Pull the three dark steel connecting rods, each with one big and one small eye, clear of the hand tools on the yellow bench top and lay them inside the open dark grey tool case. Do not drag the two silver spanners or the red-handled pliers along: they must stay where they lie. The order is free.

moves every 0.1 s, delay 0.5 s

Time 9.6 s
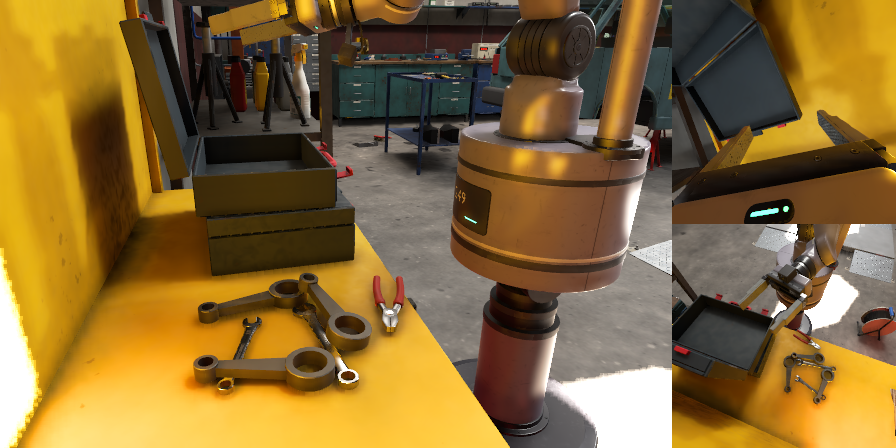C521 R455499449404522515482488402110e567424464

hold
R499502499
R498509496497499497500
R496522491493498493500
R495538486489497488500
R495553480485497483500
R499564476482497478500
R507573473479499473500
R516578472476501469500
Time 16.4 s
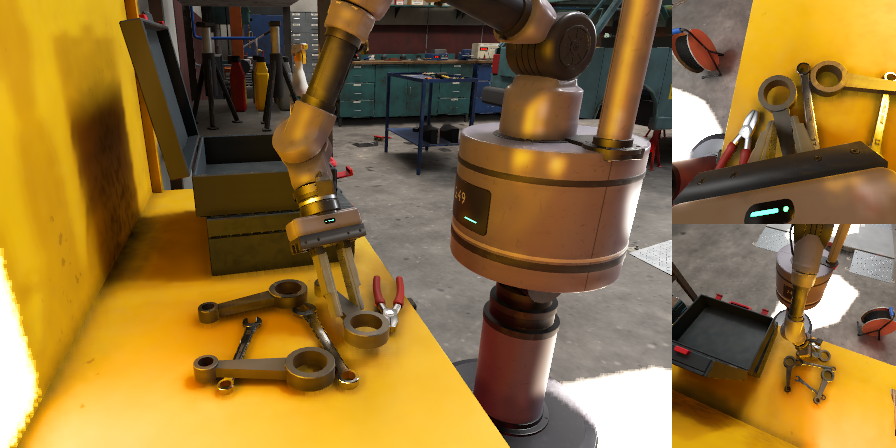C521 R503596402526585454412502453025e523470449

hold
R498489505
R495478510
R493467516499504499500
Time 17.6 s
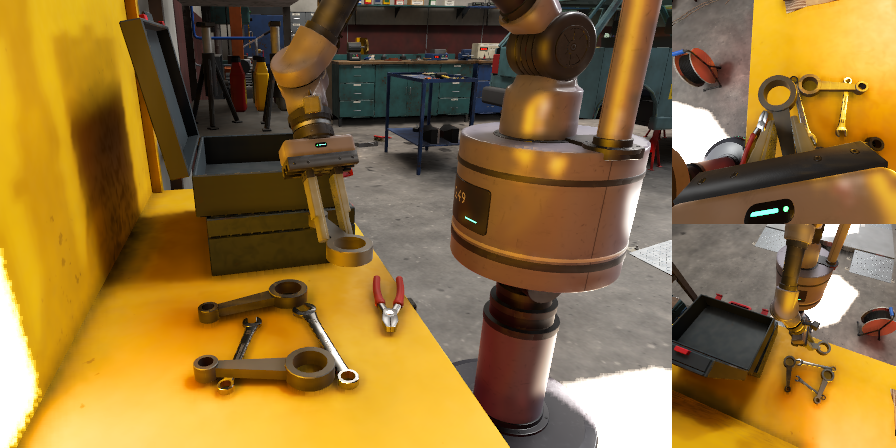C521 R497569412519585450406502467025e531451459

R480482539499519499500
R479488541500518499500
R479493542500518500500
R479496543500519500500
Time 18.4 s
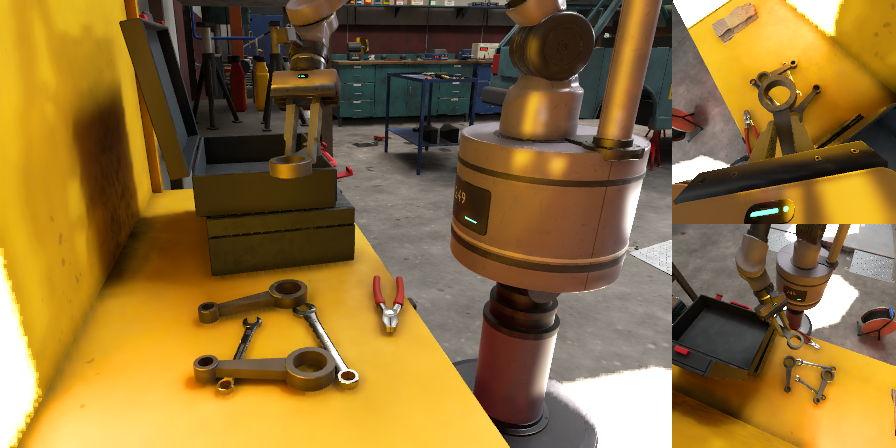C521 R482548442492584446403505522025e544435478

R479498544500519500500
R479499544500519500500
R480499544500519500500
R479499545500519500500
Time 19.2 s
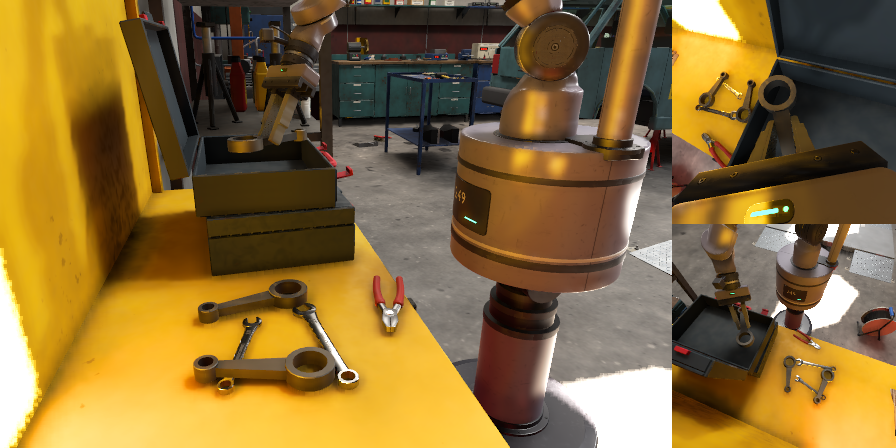C521 R463548480466584459430507572025e544436492

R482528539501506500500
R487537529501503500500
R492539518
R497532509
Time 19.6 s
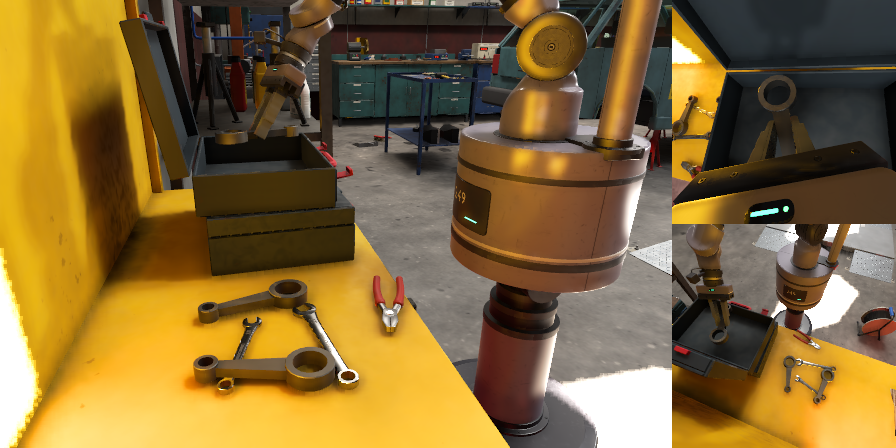C521 R454549500456584469452507588025e542439498

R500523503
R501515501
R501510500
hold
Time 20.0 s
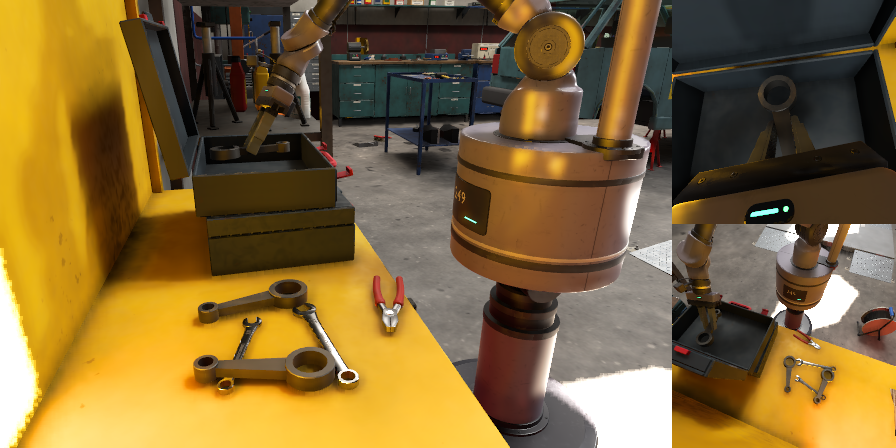C521 R448563514455585473460508591025e534450507

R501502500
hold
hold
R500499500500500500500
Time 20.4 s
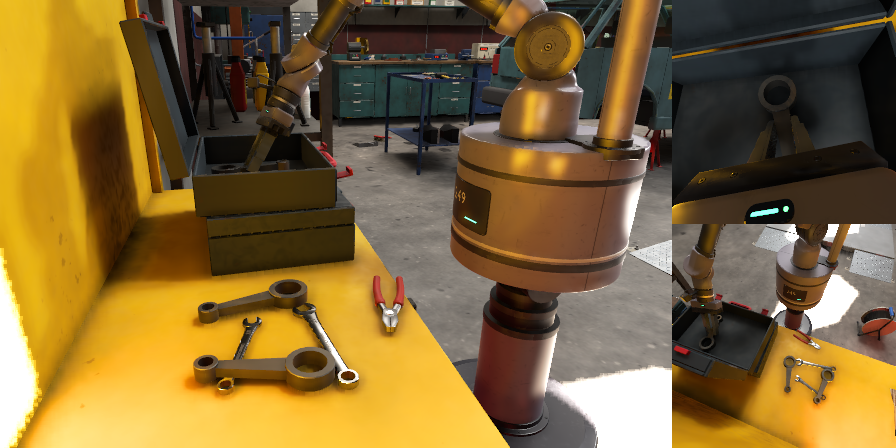C521 R447573515454585474460507591025e530458510

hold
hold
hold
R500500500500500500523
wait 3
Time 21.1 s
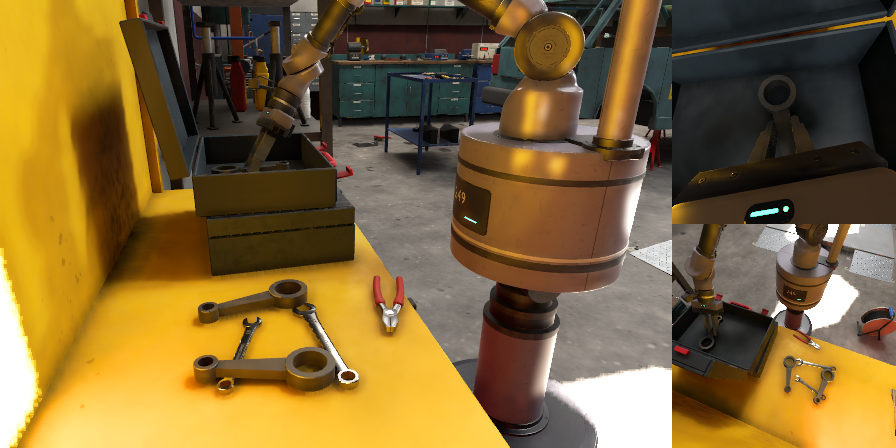C521 R447573516454585474460506591025e530458510

hold
hold
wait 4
R501492500499500499500
R501482499
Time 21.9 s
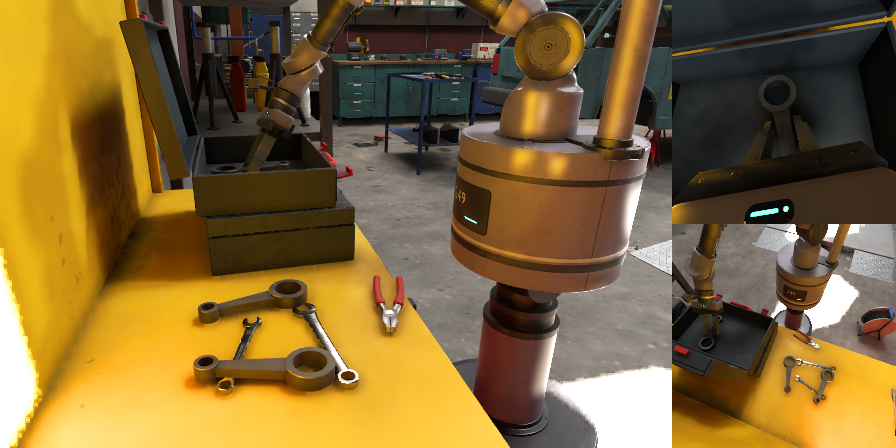C521 R447573516454585475460506592034e530458510

R500468497
R500457494500500501500
R502453485499500503500
R504455473498499504500
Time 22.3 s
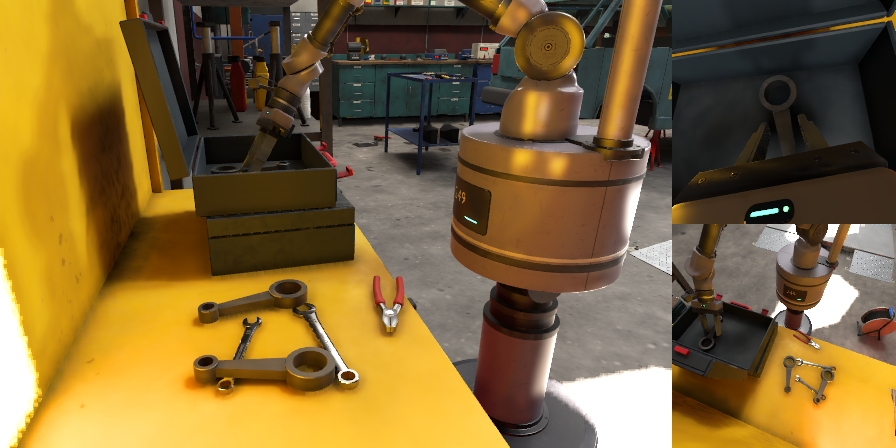C521 R447572516454585474460506591048e530458510

R505466461498499505500
R506478452498500505500
R507489447499500506500
R509496445500500506500
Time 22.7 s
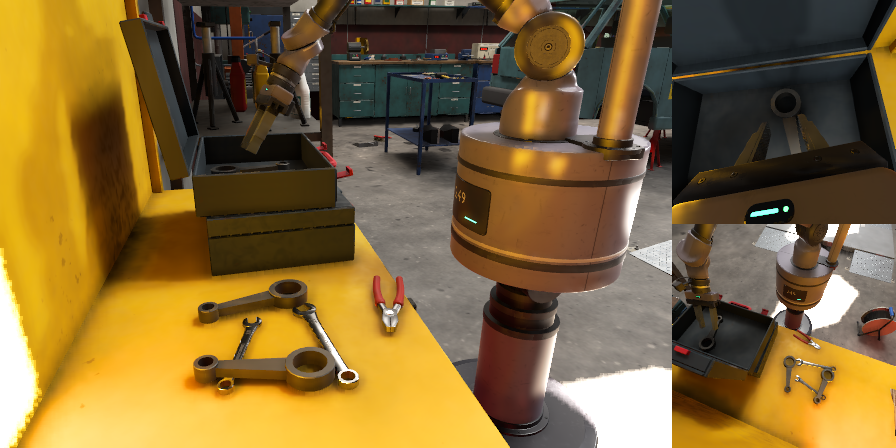C521 R447557514453584474461506592048e534450507

R511499445500501505500
R513500446500501504500
R515501447500499503500
R516501447498498502500
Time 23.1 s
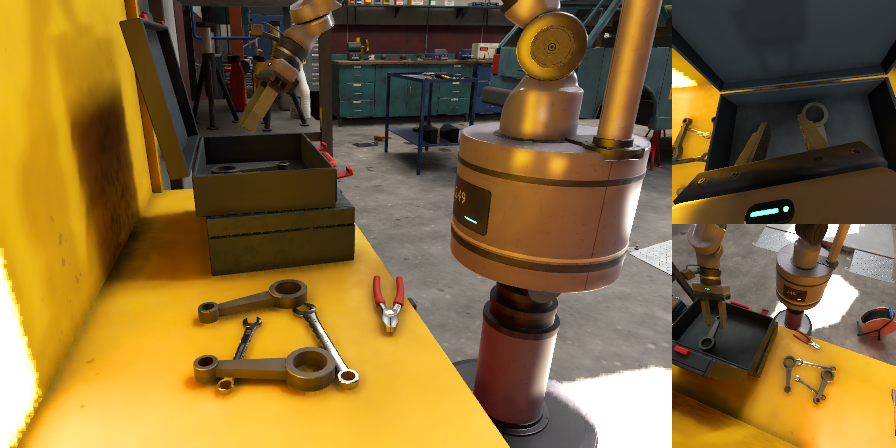C521 R449545499447580473460505592048e543438497

R517503447497497502500
R518508448
R518518452499498500500
R517528456500498498500
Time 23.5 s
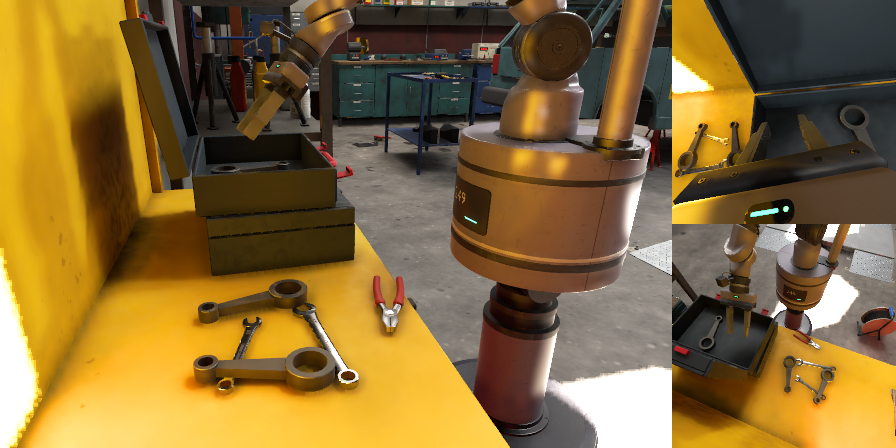C521 R455543472440576474461501592048e548433485

R516538463502498496500
R515544468503499496500
R513547473502499497500
R512548477
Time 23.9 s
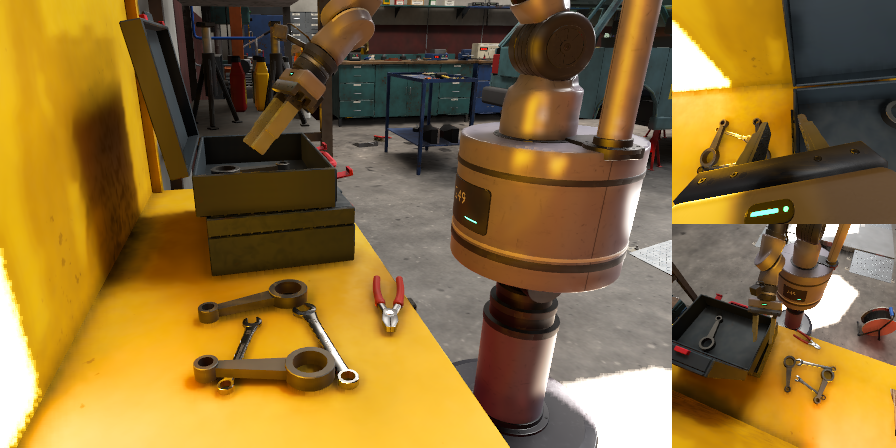C521 R462546449439574471459502591048e551431475

R510548481500499499500
R509545483499499500500
R507535487
R504524492
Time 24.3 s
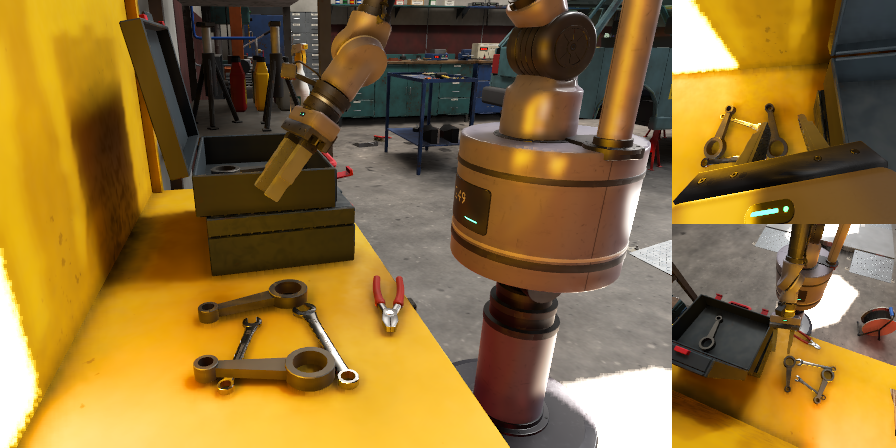C521 R469563433444578473458501591048e543437464

R502512496
hold
hold
hold
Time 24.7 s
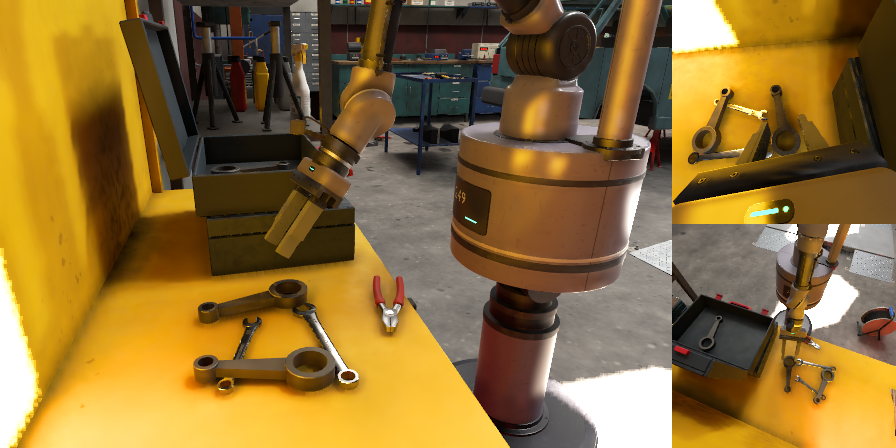C521 R474583425445579473456501590048e533451453

hold
R495505498500499500500
R490511495
R485518492501500500500
R482520491
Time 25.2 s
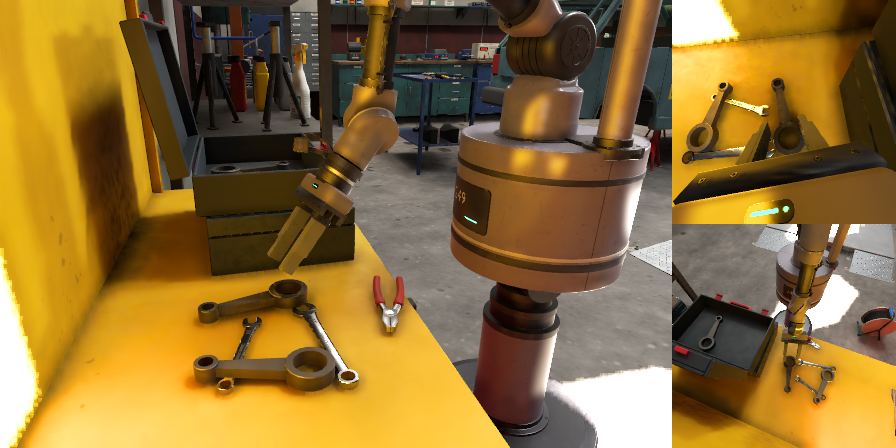C521 R474588424445578472456501590048e530457450

R484518492
R488514494
R492511496
R493509496
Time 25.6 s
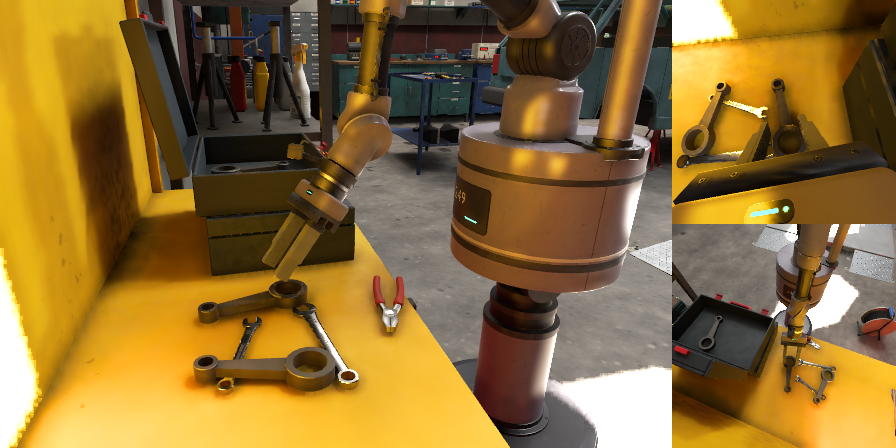C521 R472590423445579472456501590048e528459450

R494508497
R495507497501499500500
R497504498
R500502500500500500500
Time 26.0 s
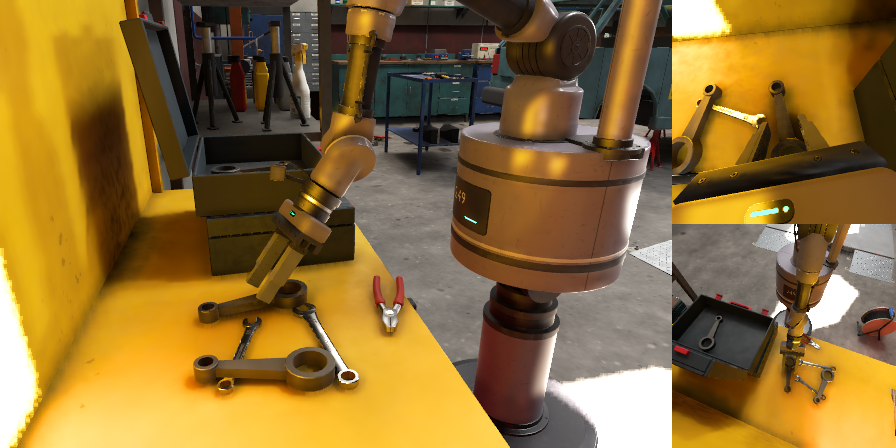C521 R465599419445579472456501590048e524468447

R500500500
hold
R500500500500500500460
R500500500500500500460
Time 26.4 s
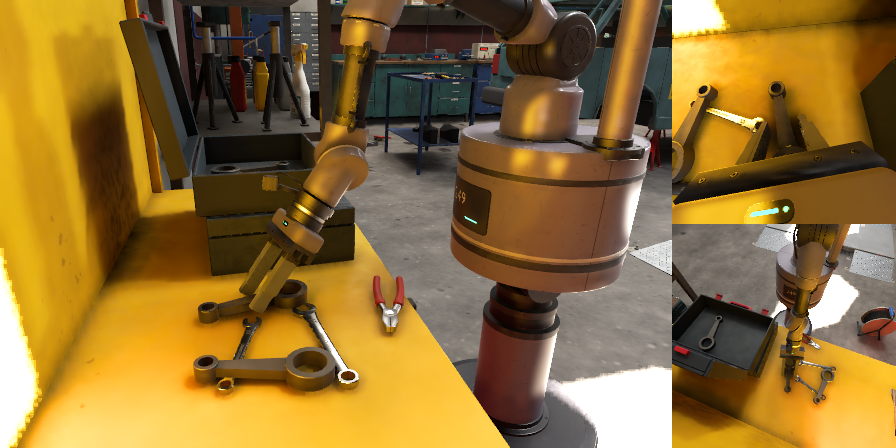C521 R462602418445579473455500589048e523472446

R500500500500500500460
hold
R500500500500500500462
hold
R500499500
R500494500
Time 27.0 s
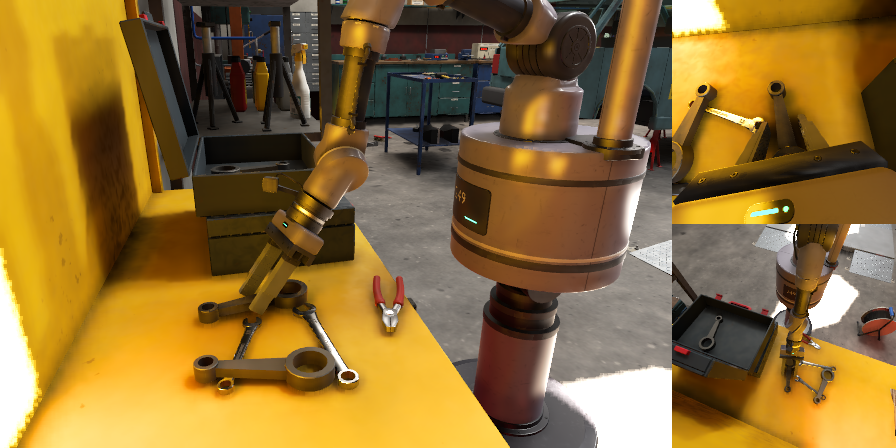C521 R462602418445579473455500589048e522473446

R500487500
R500476500
R500467500
R500469501
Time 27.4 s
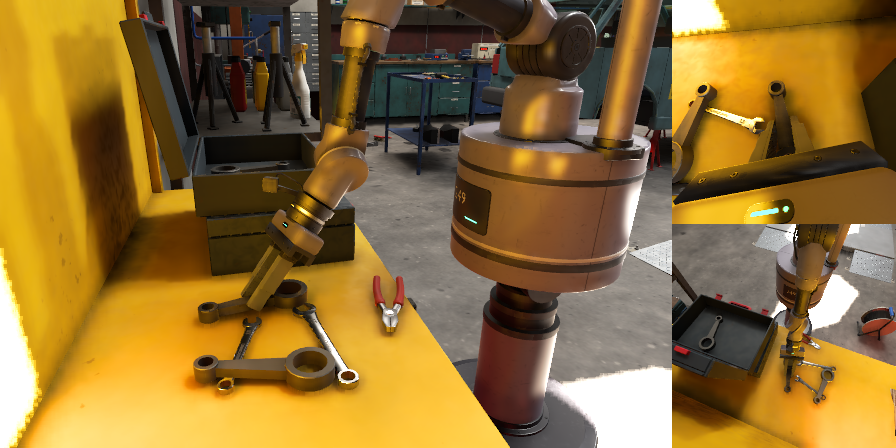C521 R462602418445579473455500589025e522473446

R500477500
R500487500
hold
R500498500
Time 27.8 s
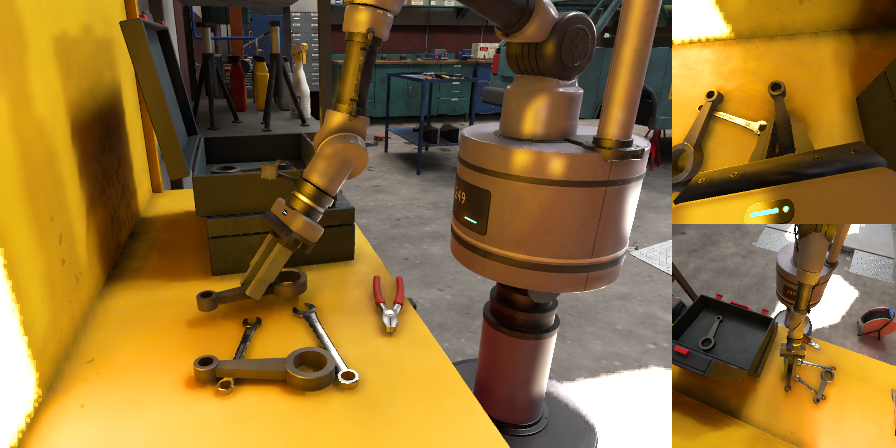C521 R462595418445579473455500589025e524468447

hold
R500497500
R501489504
R502479508
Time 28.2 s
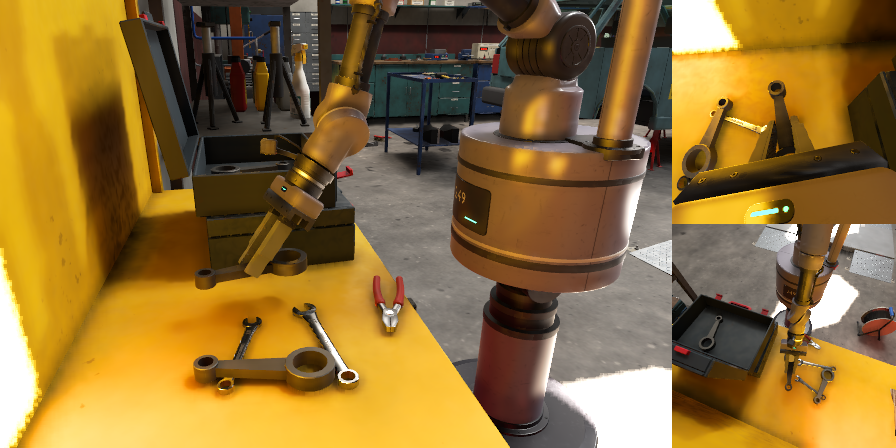C521 R463587418445579473455500589025e528460449

R503466512
R504457515499501501500
R504452518498501502500
R503450521498501503500
R501451525498500504500
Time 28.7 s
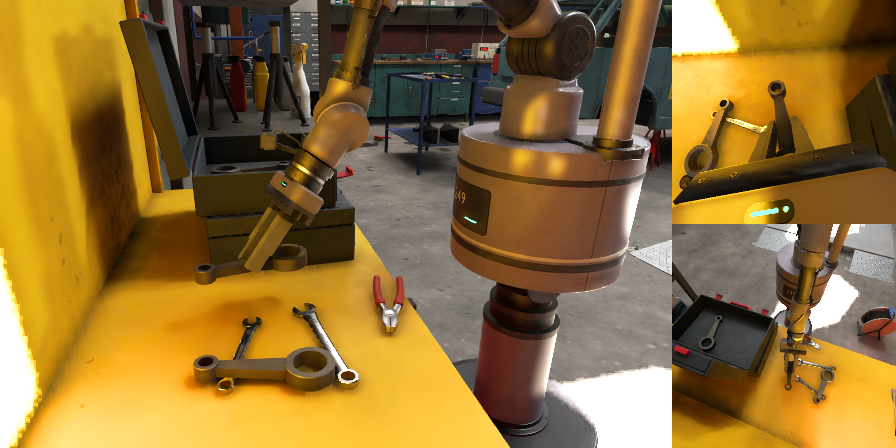C521 R463586418445579473455500589025e529458450

R500453529497500505500
R497459535498501504500
R495467541499502503500
R492479547500503501500
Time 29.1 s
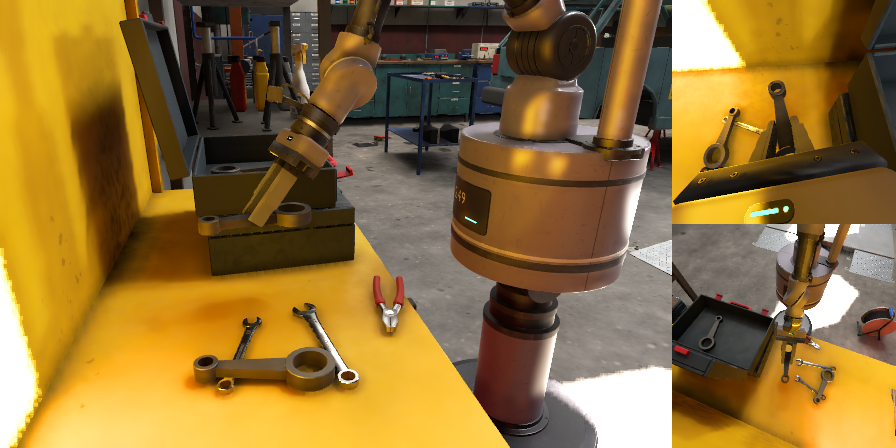C521 R464568424444578472456501590025e537445457

R489490552502503500500
R487496554503503500500
R487498555503504499500
R487498555503504499500
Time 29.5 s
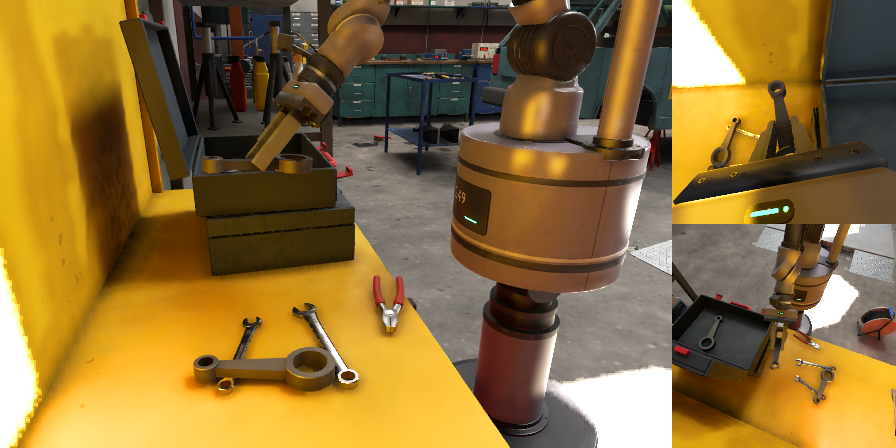C521 R464547439439573469456501590025e549432468

R486499554503504500500
R486504553503503500500
R487511550
R490526541501500498500
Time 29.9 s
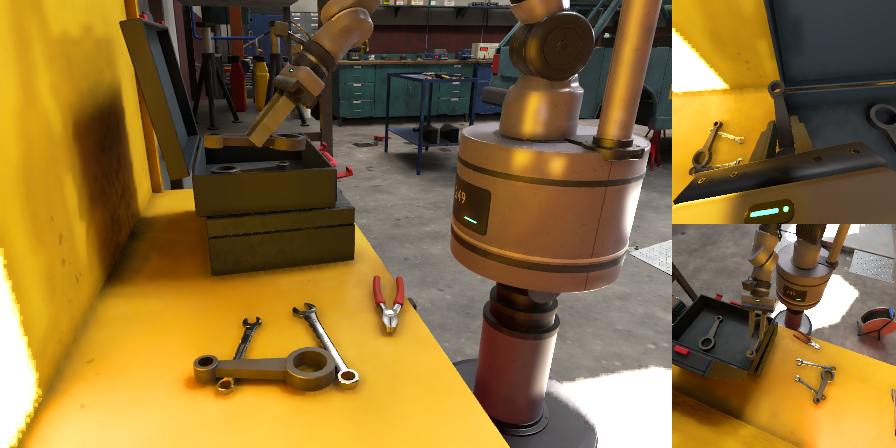C521 R460544461438573473460499592025e551430478

R493538530500499495500
R496543518500499495500
R499542509500500497500
R501532504
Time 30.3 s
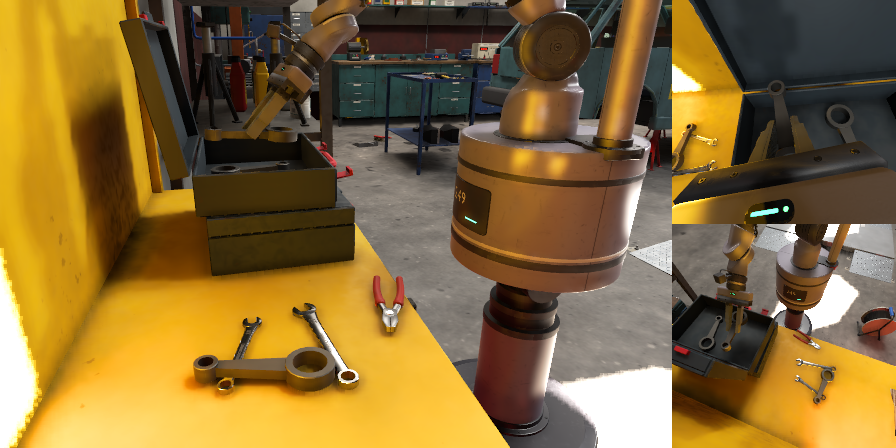C521 R454545484437575478463497593025e548433488

R501521502
R502513500
R502509500
R501505500
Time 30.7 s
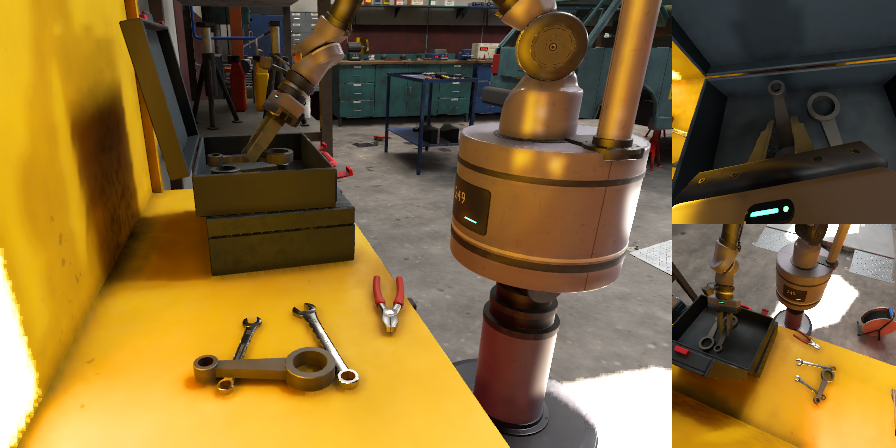C521 R451562495442578476461499592025e537443497

hold
hold
R500499500
hold
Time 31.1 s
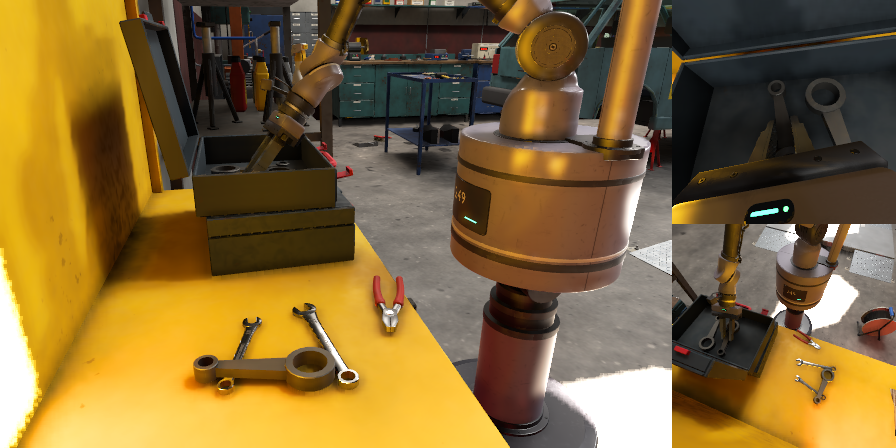C521 R451571496442578477462499592025e531450499

hold
hold
R500500500500500500523
hold
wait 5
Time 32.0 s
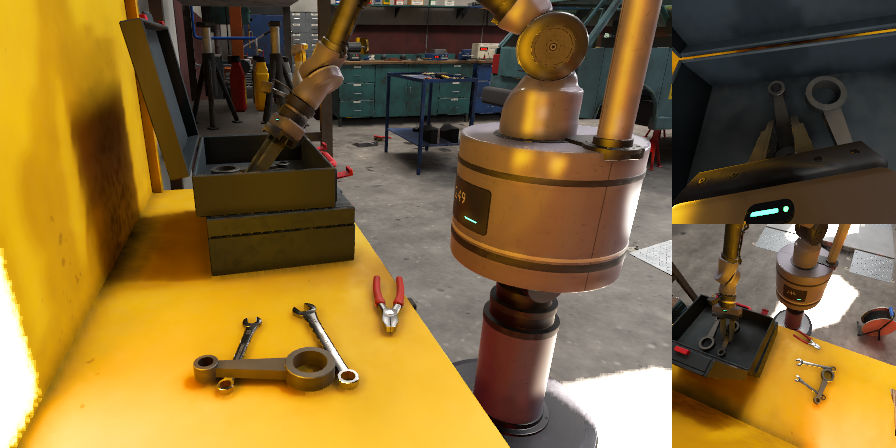C521 R451572496443578476462500592025e531451499

hold
R500491500
R500481499
R501469495501500501500
R501461488501501502500
R501461476500501503500
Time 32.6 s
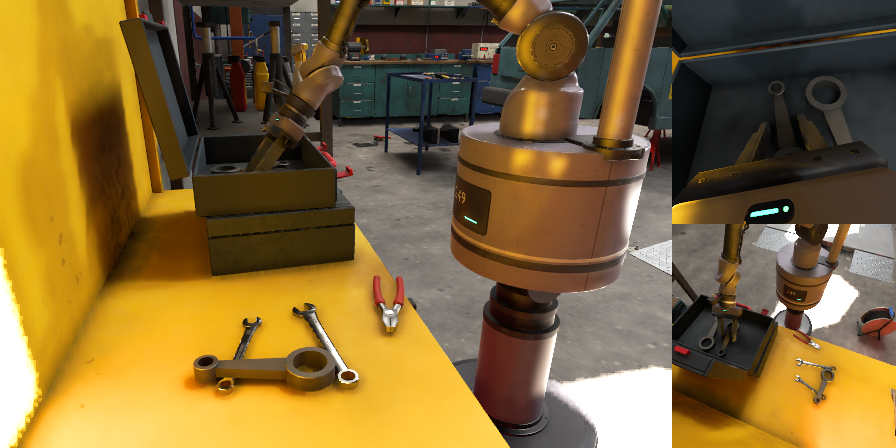C521 R451572496442578477462500592048e531451499

R501467464500502504500
R502480454499502503500
R503491449498502502500
R503497448497502502500
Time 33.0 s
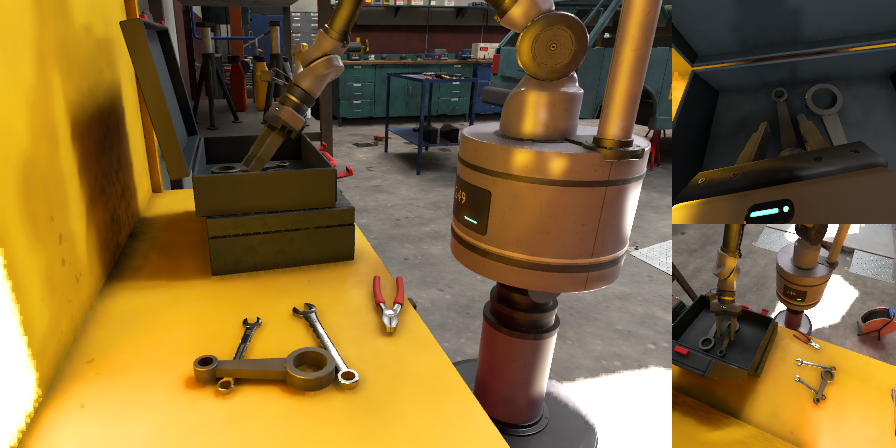C521 R451564495442578477462499592048e535446497

R505500448496502502500
R507500449496502503500
R508500451497503502500
R509500453498503501500
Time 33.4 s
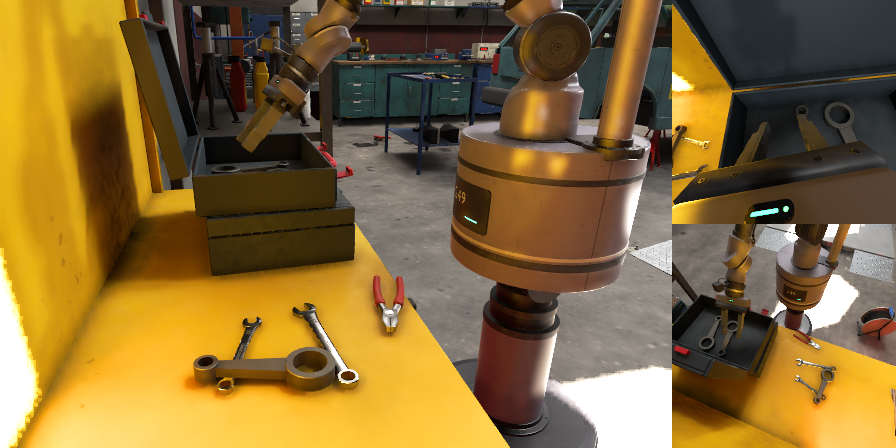C521 R452550480437575479465497594048e543436487

R510500453498503501500
R512501454498504500500
R513504454499504499500
R514509454499504498500
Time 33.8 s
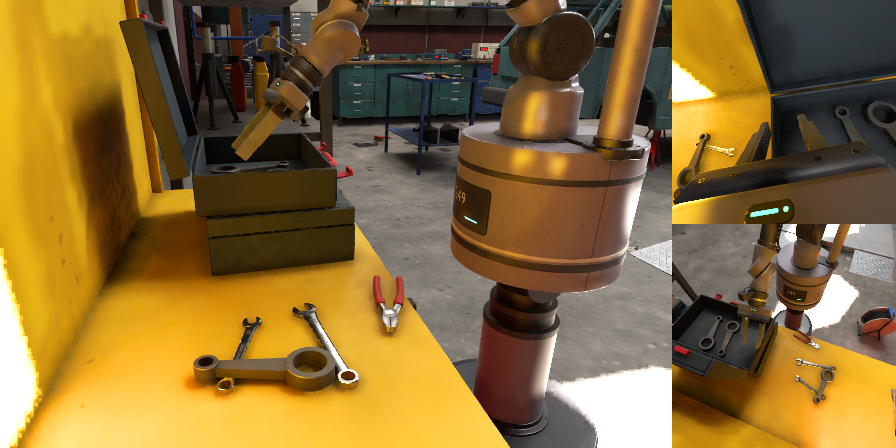C521 R454549458434572478469500595048e544435476

R516513454499504497500
R518518455500504496500
R519521457500504495500
R519525458500505496500
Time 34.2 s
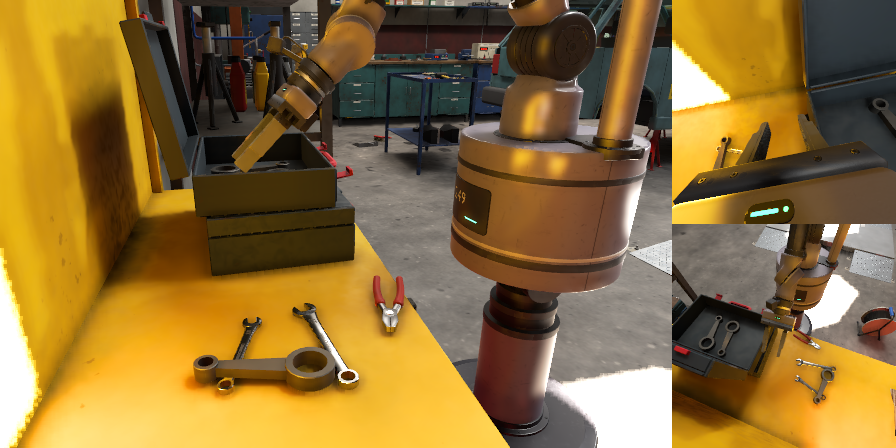C521 R458550437432571481474502597048e547435464

R519527460500506497500
R519529461501506498500
R519530463501506499500
R519530463501505499500
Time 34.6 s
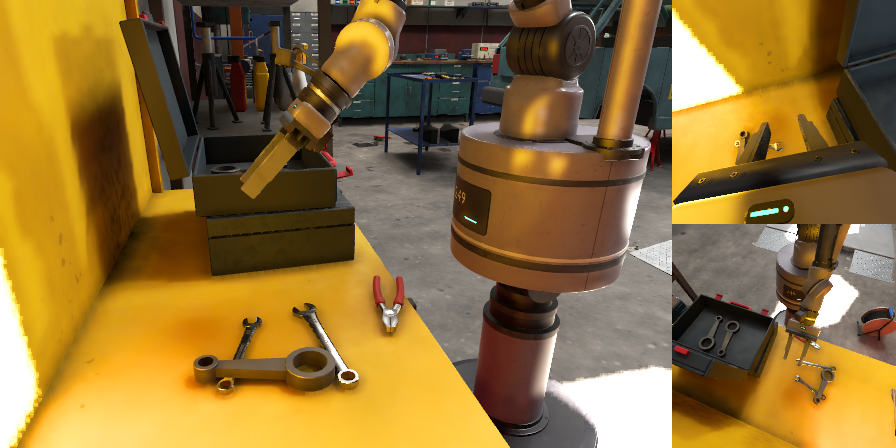C521 R465555417434574485481503598048e548438450

R519530463501505499500
R519530465500504499500
R517527467499502500500
R512520475
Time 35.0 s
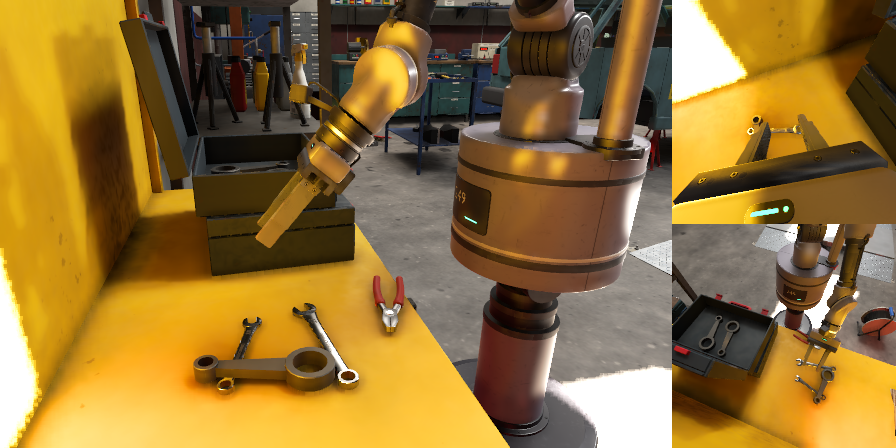C521 R473567399437577492489502599048e548448434

R508513483
R504506492
R501502497
hold
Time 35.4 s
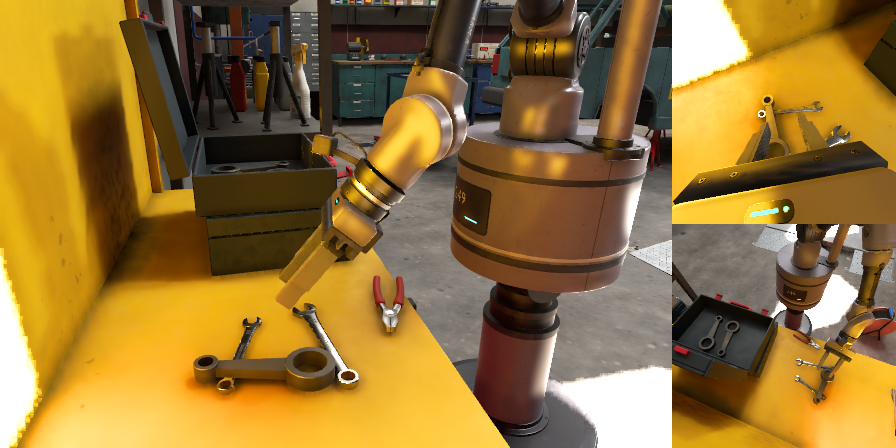C521 R482581383437578498498500600048e551461419

hold
R495505500
R489512500
R483518500501499500500
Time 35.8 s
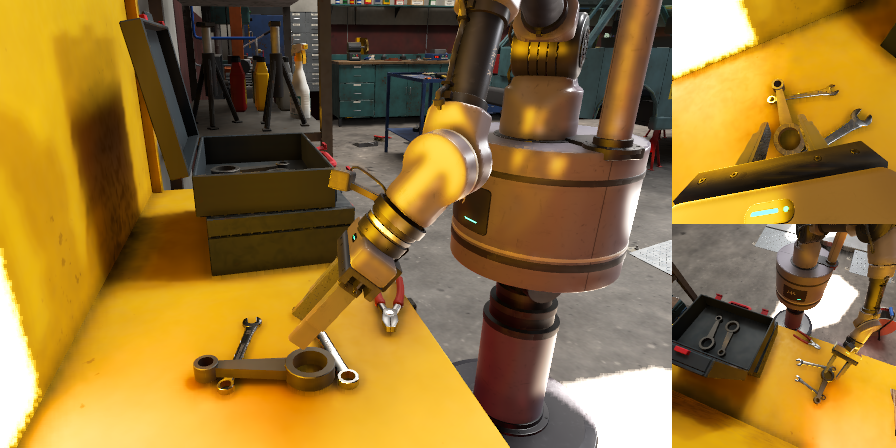C521 R486587375437578498498501600048e553468413

R481521500
R483519500
R487515500
R490511500
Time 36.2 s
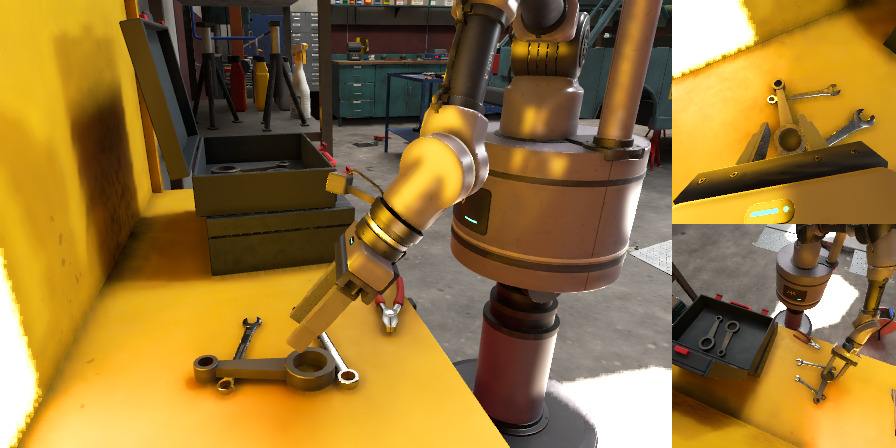C521 R484589375437578498498501600048e552469413

R492509500
R493508499
R494507499
R496505500
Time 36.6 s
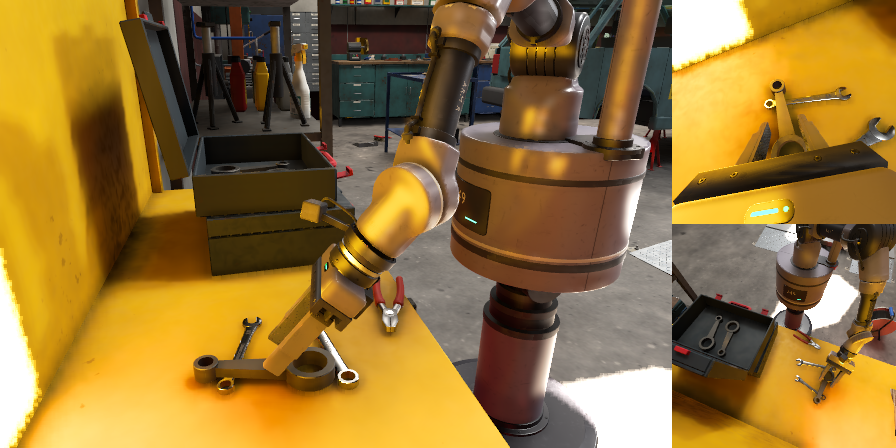C521 R477597375437578498497500600048e547478413

hold
hold
hold
R500500500500500500460
